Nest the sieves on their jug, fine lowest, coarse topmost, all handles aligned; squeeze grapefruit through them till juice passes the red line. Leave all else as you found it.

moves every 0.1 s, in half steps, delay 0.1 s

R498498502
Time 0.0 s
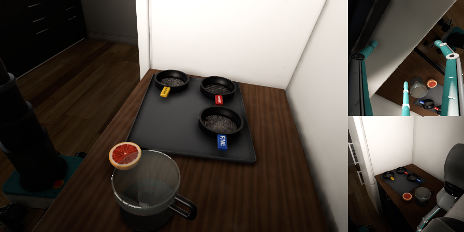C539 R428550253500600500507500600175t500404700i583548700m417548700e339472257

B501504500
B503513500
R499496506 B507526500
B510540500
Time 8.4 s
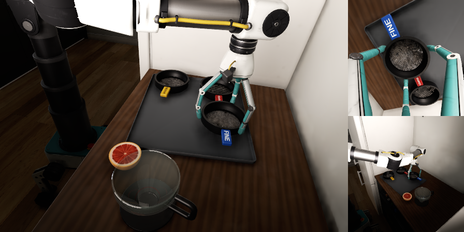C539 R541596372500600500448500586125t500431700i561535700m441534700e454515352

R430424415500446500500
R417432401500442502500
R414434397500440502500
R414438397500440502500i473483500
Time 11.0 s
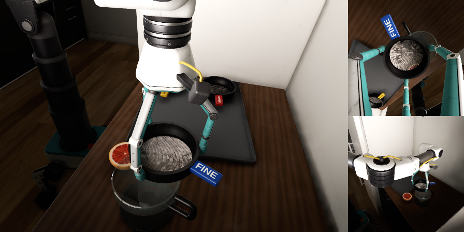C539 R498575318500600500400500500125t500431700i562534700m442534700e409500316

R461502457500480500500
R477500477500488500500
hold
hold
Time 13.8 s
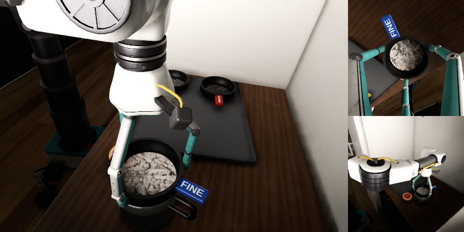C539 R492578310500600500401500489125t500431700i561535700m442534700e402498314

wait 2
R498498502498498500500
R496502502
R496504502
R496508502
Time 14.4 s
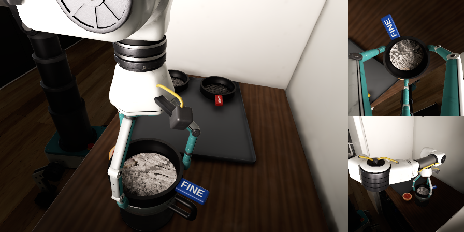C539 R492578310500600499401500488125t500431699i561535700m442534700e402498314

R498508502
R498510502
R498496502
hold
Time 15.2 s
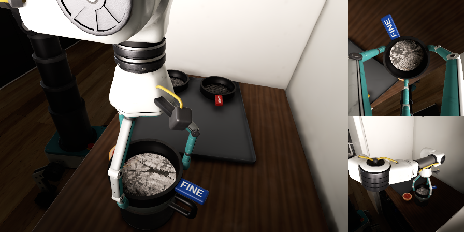C539 R491579310500600499401500488125t500431699i561535700m442534700e402498314

hold
hold
R498492502
R498490502
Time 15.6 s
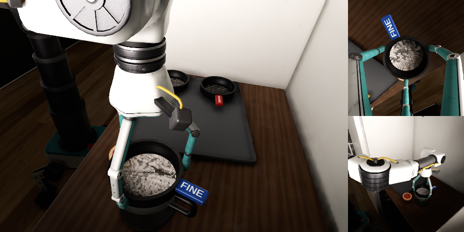C539 R491579310500600499401500488125t500431699i561535700m442534700e402498314

hold
hold
hold
R498494504
hold
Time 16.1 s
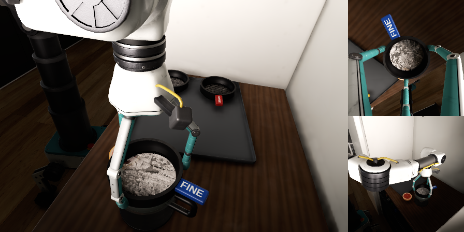C539 R491578310500600499401500488125t500431699i561535700m442534700e402498314

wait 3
R500496504
hold
hold
R498498502
R496500502502502500500
R494504499t499519501i472482500m526487499
R494506501
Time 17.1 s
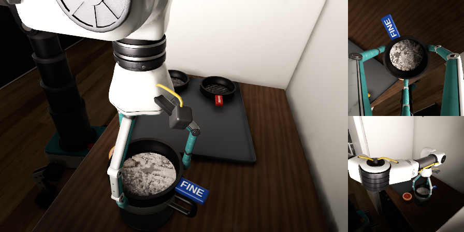C539 R491578310500600500401500488125t500431699i561535700m442534700e402498314

R496508502
R496510502
R498496502
hold
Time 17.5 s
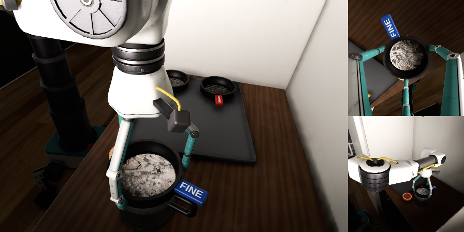C539 R491579310500600500401500489125t500431699i561535700m442534700e402498314

hold
hold
hold
hold
R498492504t499519501i471484500
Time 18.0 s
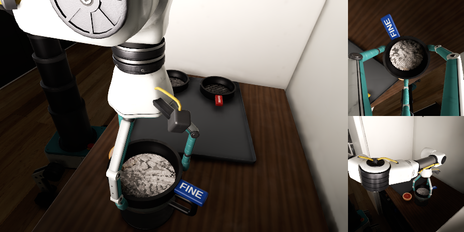C539 R491579310500600500401500489125t500431699i562535700m442534700e402498314

R497490508
R497490512
R496492516
R496494514
hold
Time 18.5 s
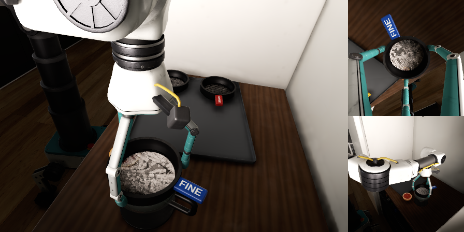C539 R491578311500600500401500489125t500431699i561535700m442534700e401498314

hold
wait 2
R500498504
R500500504
R500504504498498500500
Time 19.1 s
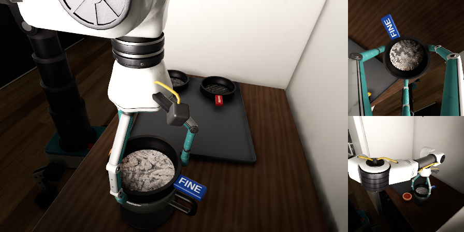C539 R491578312500600500401500489125t500431699i561535700m442534700e401498314

R500508504
R498510504
R498510504
R498510502
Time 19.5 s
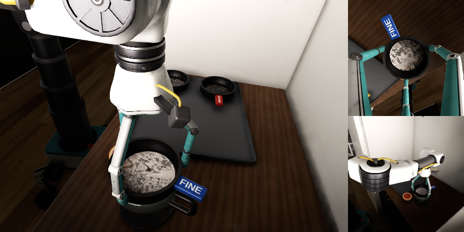C539 R491580312500600500401500488125t500431699i561535700m442534700e402498314

R498508502
R498506502
hold
R498496502
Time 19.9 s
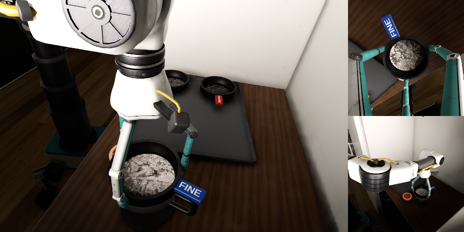C539 R491581312500600500401500488125t500431699i561535700m442534700e402499314

Rt499519501m525487499
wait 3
Rt499519501
Rt499516501i476486500m522489500
Rt500507501i490494501m509495501
Rt500499500i501500500m499500500
Rt500499500i501501500m499501500
Rt500499500i501501500m499501500
Rt500498500i501501500m499501500
Rt500495500i504502500m496502500
Rt500492500i507504500m492504500
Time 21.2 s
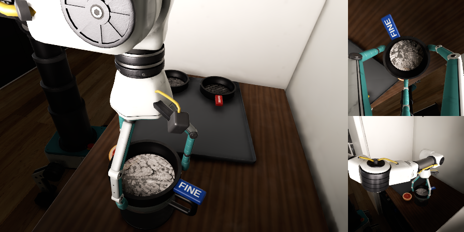C539 R491581312500600500401500488130t500429700i563537700m439535700e402499314

Ri505503500m493504500
Ri501501500
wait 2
R498484504t500499500i501500500m499501500
R499468506
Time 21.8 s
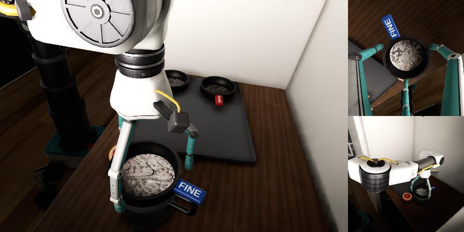C539 R491581312500600500401500488146t500421700i569540700m431539700e402499314

R499444512500502498500t500499500
R499430524502504498500
R501438557502508500500
R507458595500510500500
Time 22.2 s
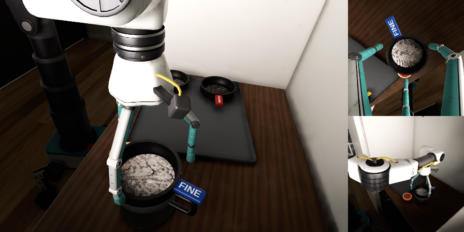C539 R491576312500600500401500488147t500420700i569540700m431540700e401497313

R511480626500514500500
R511490640500514500500
R511494644500516500500
R509496644500516500500
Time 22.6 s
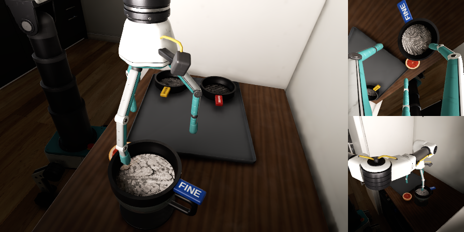C539 R493570329501600500400501495148t500420700i569540700m431540700e404498314

R511498644500516500500
R511498646502514500500
R511496646502514500500
R511496646502514500500
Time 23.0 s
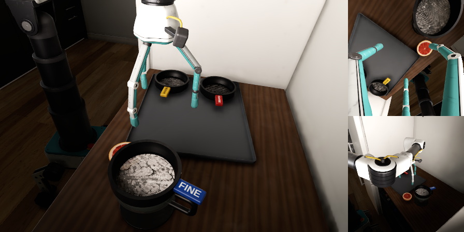C539 R495570351501600500400501504148t500420700i569540700m431540700e412502317

R511496646500516500500e572522537
R509498646500516502500
R511498646500516500500
R509498644500514500500
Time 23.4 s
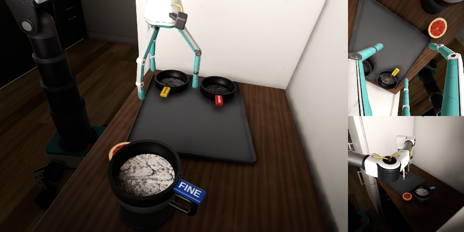C539 R497570374501600500401501512148t500420700i569540700m431540700e424506323

R511498644500514500500
R509496644500514500500
R511496644500516500500
R511498644500516500500
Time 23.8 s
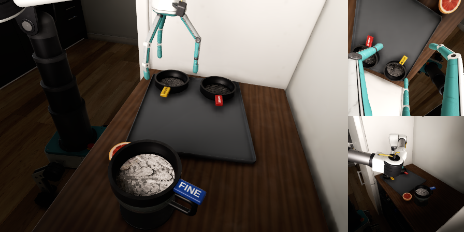C539 R499570396500600500402500520148t500420700i569540700m431540700e438510333

R509502642500516500500
R510510636500514500500
R506528614500512500500
R504544585502512500500
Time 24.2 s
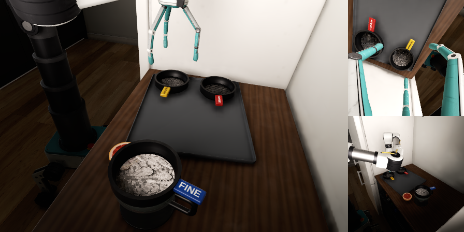C539 R501570419500600500404500528148t500420700i569540700m431540700e451514347

R502562553502510498500
R498572530
R498580514500506498500
R497578508
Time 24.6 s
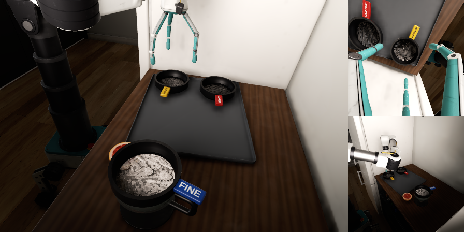C539 R502579430500600500406500534148t500420700i569540700m431540700e455519355

R500568504
R498554502500502500500
R498534502
R498516502
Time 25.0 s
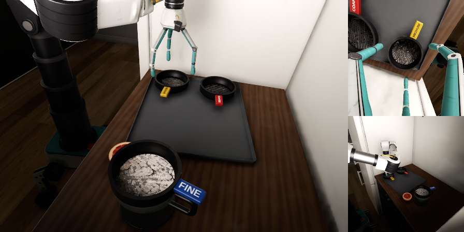C539 R502590430500600500406500535148t500420700i569540700m431540700e453524356

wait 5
R498498502
hold
hold
R500508502
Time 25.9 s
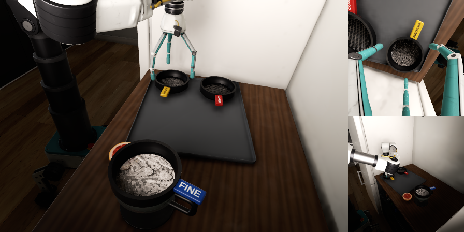C539 R502593430500600500407500536148t500420700i569540700m431540700e453525356

R500520502
R502534504
R503544506
R503542506
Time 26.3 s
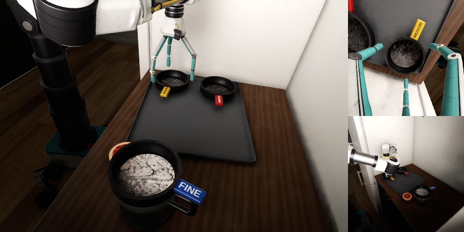C539 R502596430500600500407500536148t500420700i569540700m431540700e453526356

R501536506
R500522504
hold
hold
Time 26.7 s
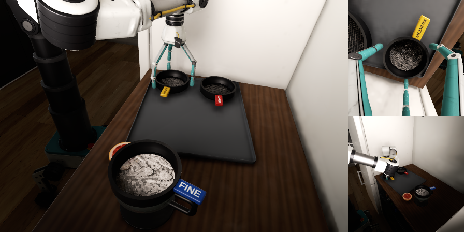C539 R503602431500600500407500536148t500420700i569540700m431540700e452528358

Rt500503500i499499500m501499500
Rt500508500i494497500m506496500
Rt500512500i491495500m509495500
Rt500512500i491495500m509495500
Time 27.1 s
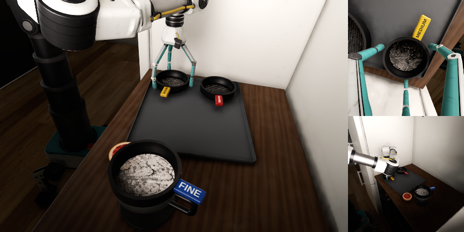C539 R503602431500600500407500536142t500424700i567539700m433539700e452528358

Rt500505500i492495500m508496500
Rt500503500i496498500m504497500
Rt500512501i486491501m515491501
Rt500521500i475485500m525485500
Rt500524500i471483500m529483500
hold
Rt500522500m528482500
Ri472482500
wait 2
R500486502
R498470502
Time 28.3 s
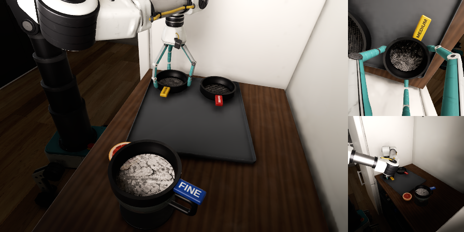C539 R503602431500600500407500536125t500433699i560536700m440536700e452528358

R498446498
R497428490500498500500
R495422461500488500500
R492426431500476500500
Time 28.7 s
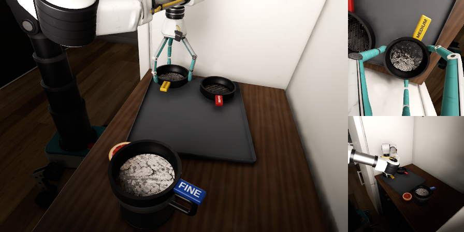C539 R503595430500600500406500535125t500433699i560536700m440536700e453526357

R488440396500466500500
R487450378500460500500
R484456367500458500500
R484460365500456502500
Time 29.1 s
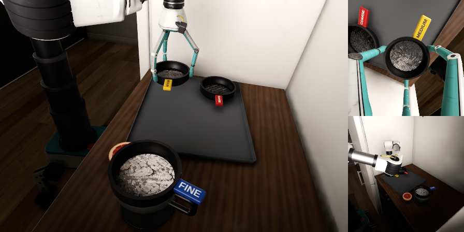C539 R501585414501600500402500518125t500433699i560536700m440536700e448519346

R484460365500456502500
R486460365500456502500
R486460365498456500500
R486458363498456500500
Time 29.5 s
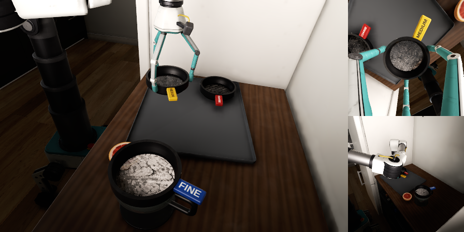C539 R499580393500600501400500494125t500433699i560536700m440536700e436512333

R484458363498454500500
R484458363500454500500
R484460365500454500500
R486462365500456500500
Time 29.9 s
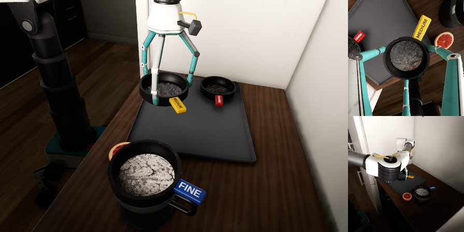C539 R497574371500600500405500470125t500433699i560536700m440536700e424506323

R486464365498456500500
R486468361498456500500
R484476361498458500500
R483484359500458500500
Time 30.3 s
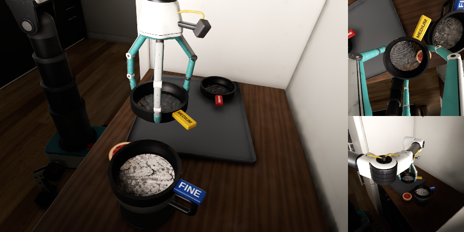C539 R495569351500600500413500451125t500433699i560536700m440536700e413500317

R483494361500460500500
R484502363500462500500
R485506373498466500500
R487506390498470498500
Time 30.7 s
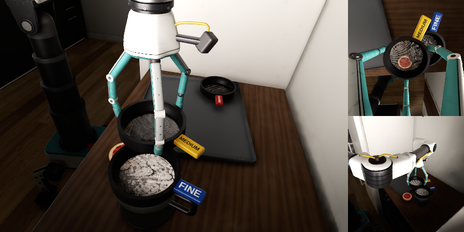C539 R493568329499600501426500433125t500433699i560536700m440536700e405497314

R490504416498478498500
R491502441498484500500
R494500467
Rm527481500
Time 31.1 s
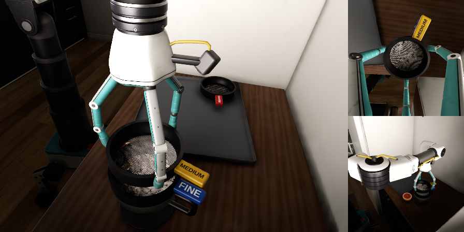C539 R491569313500600500437500423125t500433699i560536700m440536700e402496313

hold
R498496502
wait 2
R498498504500498498500
R498500504
